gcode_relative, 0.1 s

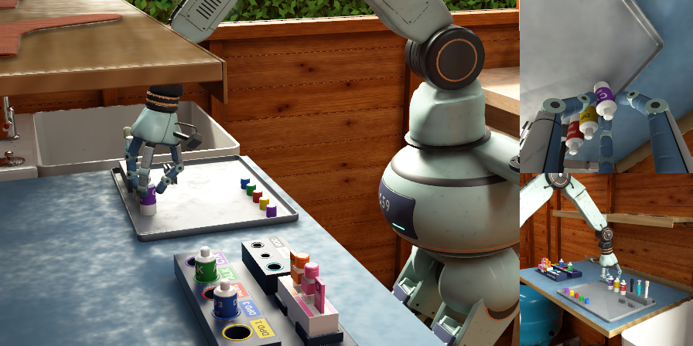R 551 -61 60, 23 0 -97, 96 14 23, 34, tips 0 -25 146, 22 12 146, -22 13 147. Base. Camera 718 1226 512, -27 -91 -32, -96 29 -1

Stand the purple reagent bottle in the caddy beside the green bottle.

G91 G1 X0.0 Y0.0 Z0.0 A0.0 B0.0 C0.0 S26.3
M100 (thumb) 0.0 1.0 0.0
M100 (index) -1.0 -0.5 0.0
M100 (middle) 1.0 -0.5 0.0
